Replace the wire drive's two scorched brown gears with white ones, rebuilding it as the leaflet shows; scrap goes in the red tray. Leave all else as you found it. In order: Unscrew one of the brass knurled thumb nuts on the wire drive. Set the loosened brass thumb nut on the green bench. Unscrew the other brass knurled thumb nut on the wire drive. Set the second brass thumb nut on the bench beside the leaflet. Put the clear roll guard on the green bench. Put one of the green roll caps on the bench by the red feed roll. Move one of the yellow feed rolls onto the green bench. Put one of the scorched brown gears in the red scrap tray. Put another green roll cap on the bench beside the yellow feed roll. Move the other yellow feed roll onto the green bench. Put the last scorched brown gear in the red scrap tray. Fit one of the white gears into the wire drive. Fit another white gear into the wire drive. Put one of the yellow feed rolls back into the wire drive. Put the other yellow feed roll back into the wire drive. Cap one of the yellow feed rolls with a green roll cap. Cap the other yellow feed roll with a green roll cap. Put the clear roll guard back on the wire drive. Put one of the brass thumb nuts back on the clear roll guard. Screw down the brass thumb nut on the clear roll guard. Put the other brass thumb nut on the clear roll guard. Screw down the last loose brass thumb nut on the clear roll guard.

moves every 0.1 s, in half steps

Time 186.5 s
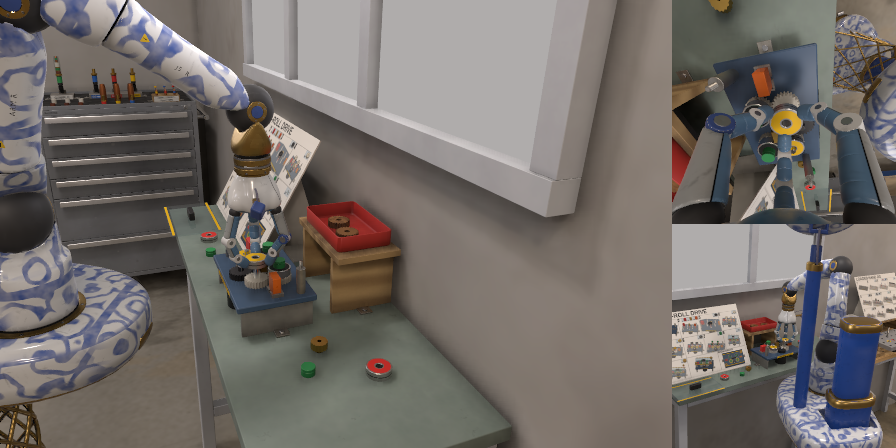C521 R464596453500600501405500531032t500478647i522513646m479513646e398494423

R500506500
R500506500
R502506499
R499506498
R499506498
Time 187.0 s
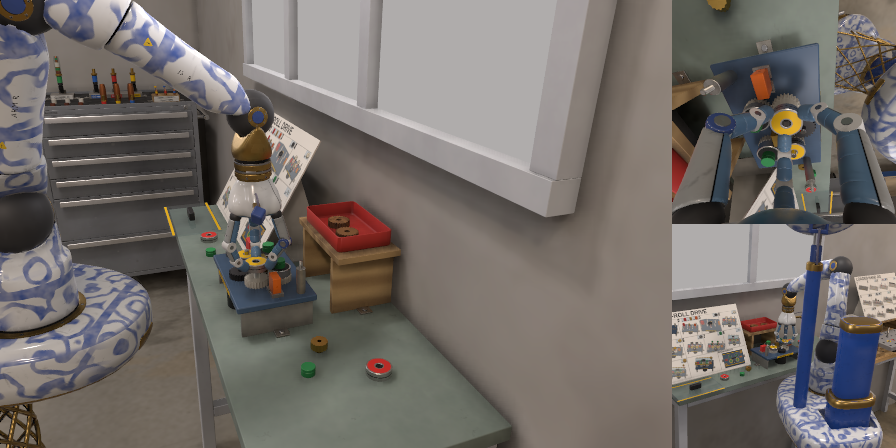C521 R464598453500600501405500531032t500478646i522513646m479513646e400494423

hold
R500500500
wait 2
R500506500
R500512500
R500514500
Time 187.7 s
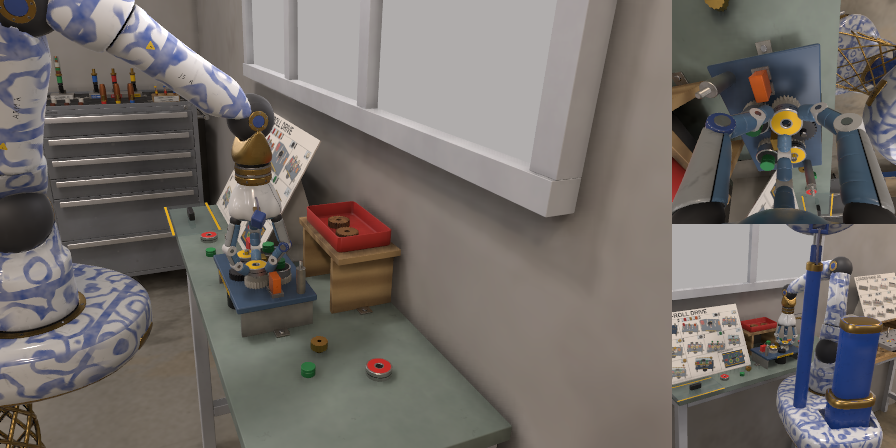C521 R464600453500600500405500531032t500478646i522513646m479513646e401495422

R500514500t500509496i488494495m514494495
R500508500t500503499i496498499m505498499
R500502500t500499500i501500500m499500500
R500500500i501500500m499500500
Rt500498500i501501500m499501500
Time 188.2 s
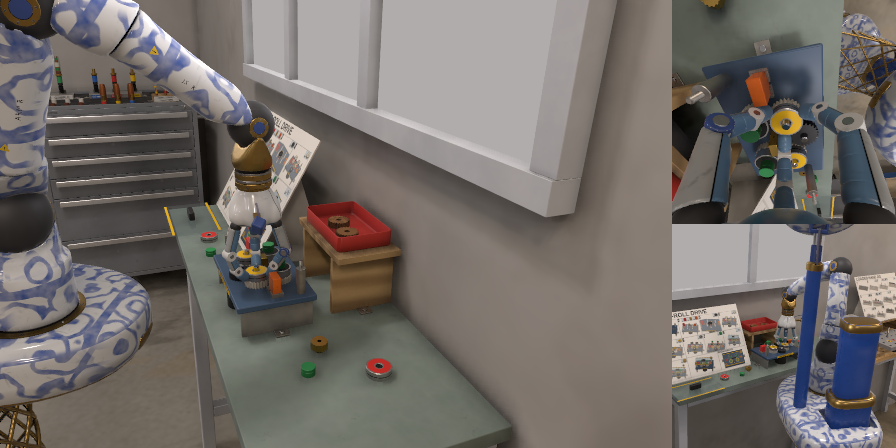C521 R464602453500600500405500531036t500476647i523514647m477514647e402495422

R500500500t500498500i501501500m498501500
Rt500496499i503502499m497502499
Rt500496499m497502499
Rt500496500i501501500
Ri499500500m499500500
